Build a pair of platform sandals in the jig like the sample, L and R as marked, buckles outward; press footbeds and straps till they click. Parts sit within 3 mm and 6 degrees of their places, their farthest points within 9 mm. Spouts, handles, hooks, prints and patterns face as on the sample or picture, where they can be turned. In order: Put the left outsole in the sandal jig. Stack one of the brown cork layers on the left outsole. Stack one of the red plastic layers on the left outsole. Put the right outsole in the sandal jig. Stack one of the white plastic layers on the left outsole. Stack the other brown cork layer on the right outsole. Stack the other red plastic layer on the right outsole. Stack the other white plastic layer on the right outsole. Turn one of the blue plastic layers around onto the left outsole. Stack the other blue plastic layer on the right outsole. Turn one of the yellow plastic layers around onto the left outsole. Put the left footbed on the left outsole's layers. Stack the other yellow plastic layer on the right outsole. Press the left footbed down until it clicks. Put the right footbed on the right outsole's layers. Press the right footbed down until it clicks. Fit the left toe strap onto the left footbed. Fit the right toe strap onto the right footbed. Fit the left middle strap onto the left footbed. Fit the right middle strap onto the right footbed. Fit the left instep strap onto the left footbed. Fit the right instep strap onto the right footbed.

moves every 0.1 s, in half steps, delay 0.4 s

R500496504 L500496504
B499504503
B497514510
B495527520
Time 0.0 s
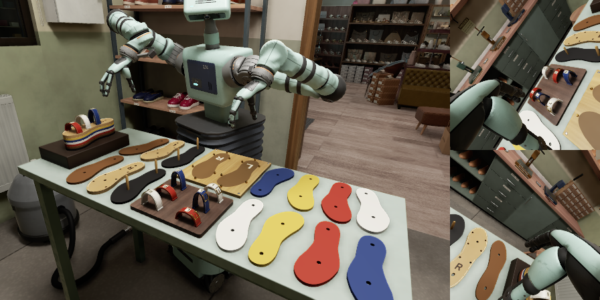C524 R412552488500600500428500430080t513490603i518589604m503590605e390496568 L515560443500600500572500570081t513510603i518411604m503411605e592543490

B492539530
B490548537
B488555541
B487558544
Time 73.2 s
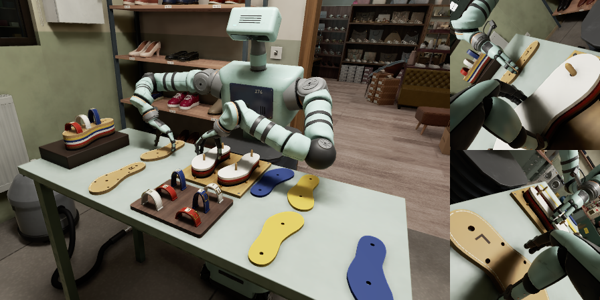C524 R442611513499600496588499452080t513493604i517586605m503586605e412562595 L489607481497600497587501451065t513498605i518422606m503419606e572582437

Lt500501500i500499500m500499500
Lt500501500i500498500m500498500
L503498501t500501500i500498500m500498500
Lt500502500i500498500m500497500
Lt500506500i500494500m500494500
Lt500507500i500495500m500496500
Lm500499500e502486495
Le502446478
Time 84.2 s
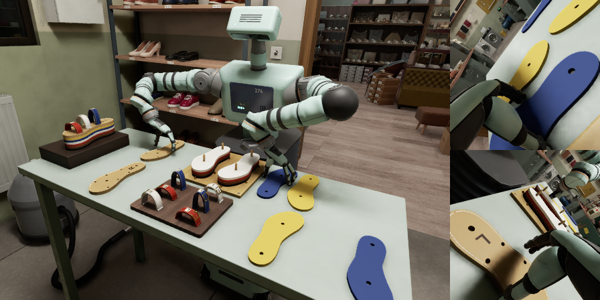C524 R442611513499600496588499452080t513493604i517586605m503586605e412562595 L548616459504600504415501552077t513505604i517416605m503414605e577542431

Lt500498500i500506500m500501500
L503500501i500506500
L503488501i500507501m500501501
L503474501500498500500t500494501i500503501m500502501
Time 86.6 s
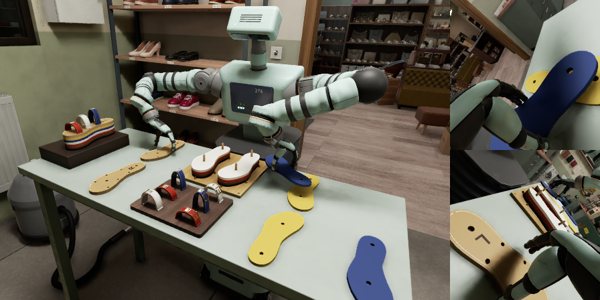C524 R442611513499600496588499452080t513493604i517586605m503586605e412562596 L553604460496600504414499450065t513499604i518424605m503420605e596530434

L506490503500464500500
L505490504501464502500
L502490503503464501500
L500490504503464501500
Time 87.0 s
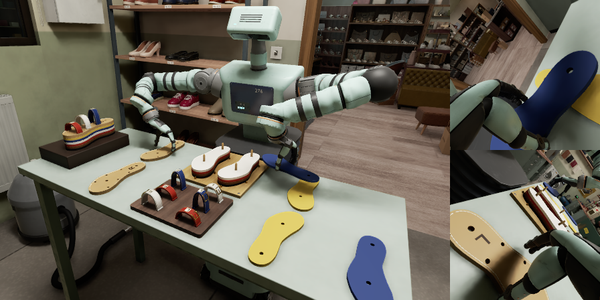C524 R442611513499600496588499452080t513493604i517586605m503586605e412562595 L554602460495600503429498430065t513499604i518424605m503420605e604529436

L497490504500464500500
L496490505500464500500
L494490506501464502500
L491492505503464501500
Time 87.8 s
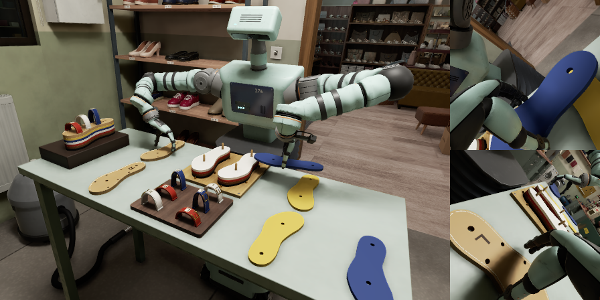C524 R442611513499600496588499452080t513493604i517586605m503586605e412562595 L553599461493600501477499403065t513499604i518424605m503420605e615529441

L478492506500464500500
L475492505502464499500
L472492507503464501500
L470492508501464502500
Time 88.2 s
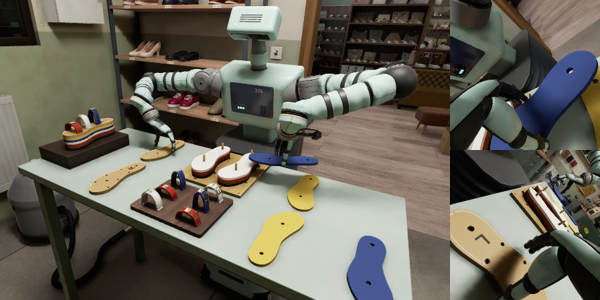C524 R442611513499600496588499452080t513493604i517586605m503586605e412562595 L548597462493600499510500400065t513499604i518424605m503420605e618528443

L467492507501464502500
L464494506500464500500
L462496505500464500500
L460496506501464502500e478488494
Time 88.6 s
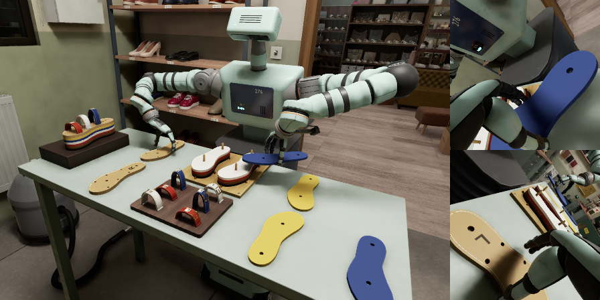C524 R442611513499600496588499452080t513493604i517586605m503586605e412562595 L543596463494600499534501406065t513499604i518424605m503420605e619528443

L458496507501464502500
L457496508500464500500
L457498508502462499500
L456500507501464502500
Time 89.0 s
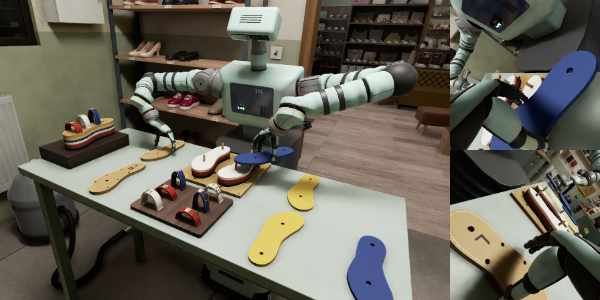C524 R442611513499600496588499452080t513493604i517586605m503586605e412562595 L534596464495600497559501419065t513499604i518424605m503420605e615526442

L462502505501470502500
L471502505500476500500
L484500504500486500500
hold
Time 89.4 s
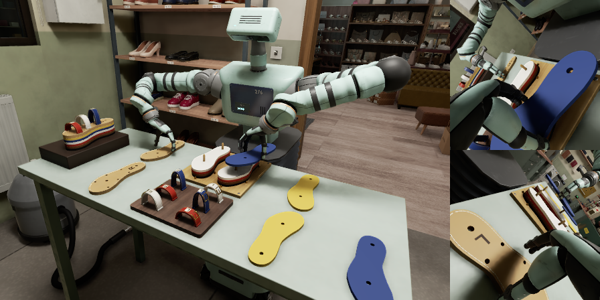C524 R442611513499600496588499452080t513493604i517586605m503586605e412562595 L523596466496600497581502442065t513499604i518424605m503420605e607522440

hold
hold
hold
L498502501496500500500e488490500
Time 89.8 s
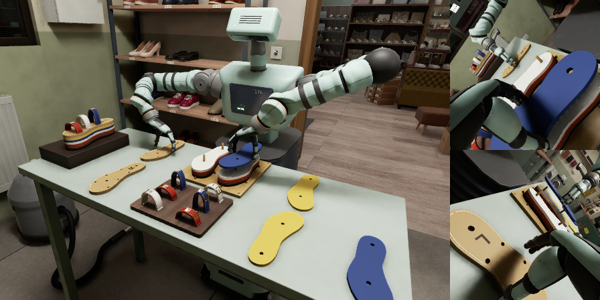C524 R442611513499600496588499452080t513493604i517586605m503586605e412562595 L518597466497600497587502451065t513499604i518424605m503420605e602519439

L497508499492498502500e482486501
L498508501e486494499
L501510502e491502496
L503512501
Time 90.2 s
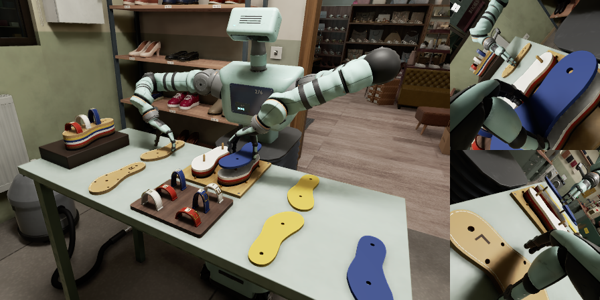C524 R442611513499600496588499452080t513493604i517586605m503586605e412562595 L518597466496600496587501451065t513499604i518424605m503420605e601518439

L503516501
L501522502t501486500i499508500m501505500
L502524503
L502514503
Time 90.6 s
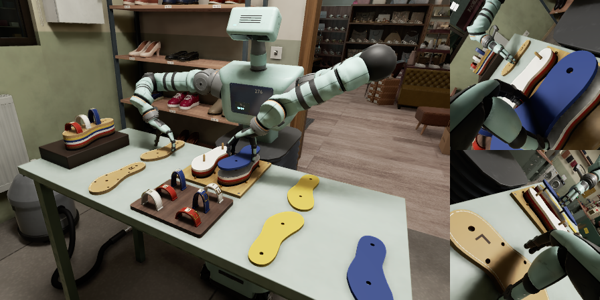C524 R442611513499600496588499452080t513493604i517586605m503586605e412562595 L518600466496600494588501452065t513499604i518424605m503420605e599517439

hold
L503498501
hold
hold
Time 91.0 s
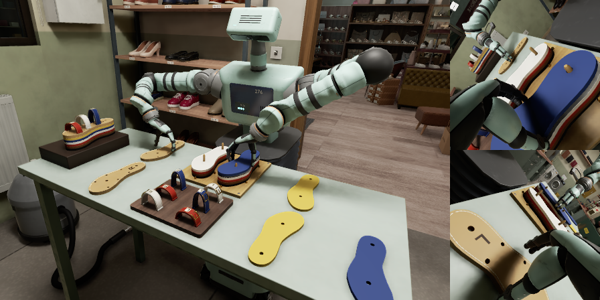C524 R442611513499600496588499452080t513493604i517586605m503586605e412562595 L518605466496600494588501452065t513499604i517424605m504420605e596519438

L501498502t500490501i499506501m500504500
L501500502t500497500i500502500m500501500
Lt500501500i500499500m500499500
Lt500501500
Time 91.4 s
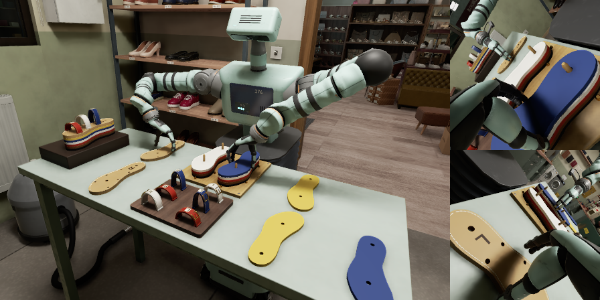C524 R442611513499600496588499452080t513493604i517586605m503586605e412562595 L518605466496600494588501452065t513499604i517424605m504420605e596520438

Lt500501500i500498500m500498500
Lt500502500i500498500m500497500
Lt500506500i500493500m500494500
Lt500505500m500496500
Lm500499500
R497496504 L497498504m500501500 B500502500
R494496506 L494498506 B500504500
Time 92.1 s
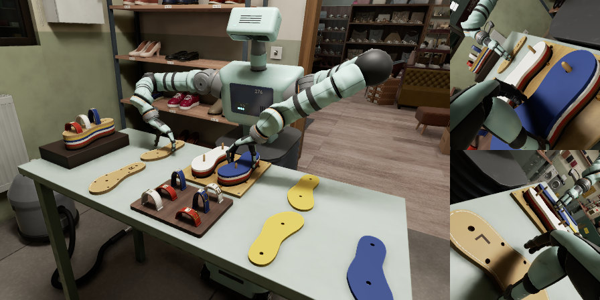C524 R442611513499600496588499452080t513493604i517586605m503586605e412562595 L518605466496600494588501452074t513504604i517419605m504415605e596520438

R495498507 L493498508m500501500 B500506500
R492496509 L492498509 B500507500
R487496510 L488498511 B500509500
R484498512 L485498513 B500511500
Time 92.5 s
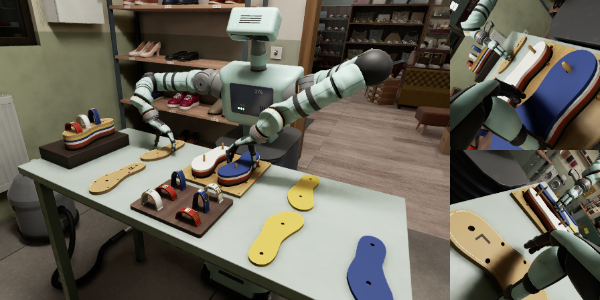C524 R441611513499600496588499452080t513493604i517586605m503586605e413562596 L517605466496600494588501452080t513507604i517415605m504414605e596520437

R482496513 L482498513 B501512500
R481496515 L480498514 B501513500
R477498515 L478498514 B500514500
R477496515 L478498517 B500515500
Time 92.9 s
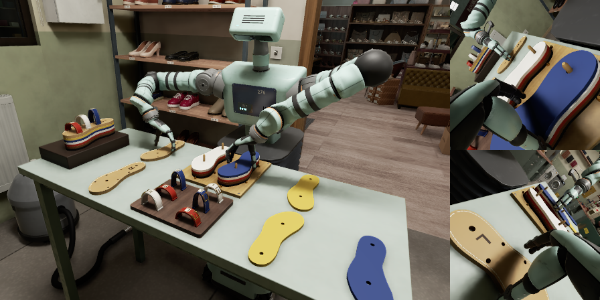C524 R442611513499600496588499453080t513493604i517586605m503586605e417561596 L517605466496600493588501452080t513507604i517415605m504415605e595520434

R478496517 L477496520 B500516500
R476496518 L478498517 B501516500
R476496518 L477498515 B501515500
R475498516 L475498516 B500515500
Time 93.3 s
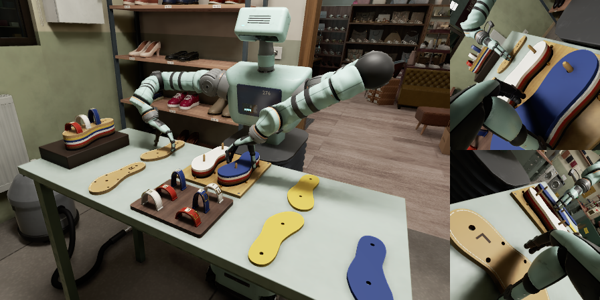C524 R441611513499600496588499452080t513493604i517586605m503586605e424560596 L517605466496600494588500452080t513507604i517415605m504415605e594521430

R477498515 L476498518 B500515500
R479496516 L479496516 B500514500
R481496515 L483496514 B500513500
R483496514 L482498513 B501512500
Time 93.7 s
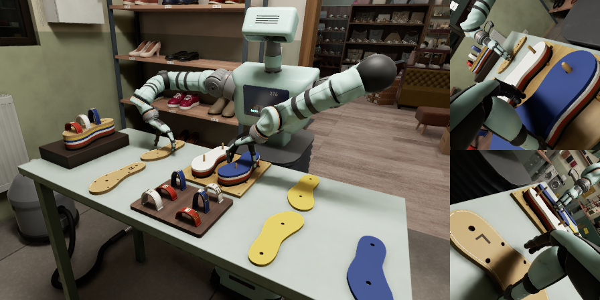C524 R442611513499600496588499452080t513493604i517586605m503586605e431560595 L517605466496600493588501452080t513507604i517415605m504415605e593523426

R484496512 L484498512 B501511500
R487498510 L487498510 B500509500
R492498509 L492498509 B500507500
R495496507 L495496507 B500505500
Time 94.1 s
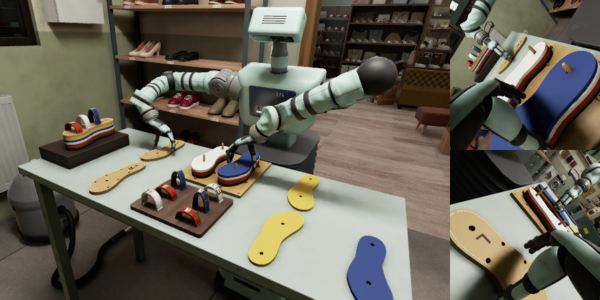C524 R442611513499600496588499452080t513493604i517586605m503586605e437560594 L518605466496600493588500452080t513507604i517415605m504415605e592524423

R496496505 L496498505 B500503500
L499498503
hold
hold
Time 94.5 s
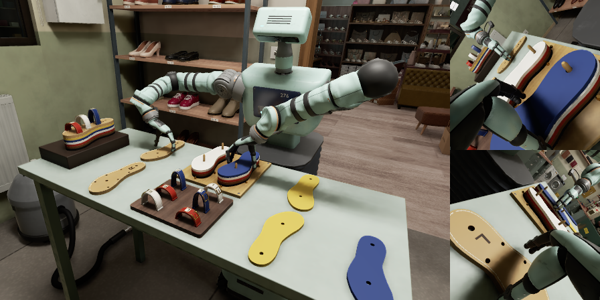C524 R442611513499600496588499453080t513493604i517586605m503586605e440560593 L518605466496600493588501452080t513507604i517415605m504415605e592524422

hold
hold
Le507518492
Le517554481
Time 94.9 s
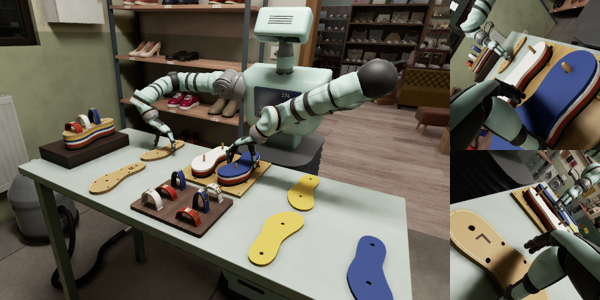C524 R442612513499600496588499453080t513493604i517586605m503586605e441560593 L517605466496600493588501452080t513507604i517415605m504415605e592524422

Le526578476
Le526588481
Le523598485
L501498502e518600492
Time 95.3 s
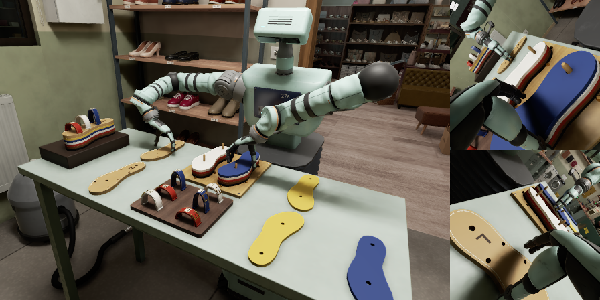C524 R442612513499600496588499452080t513493604i517586605m503586605e441560593 L518605466496600494588501452080t513507604i517415605m504415605e594530420

Le515600498
Le513602507
L503498501e508604514
Le503570514
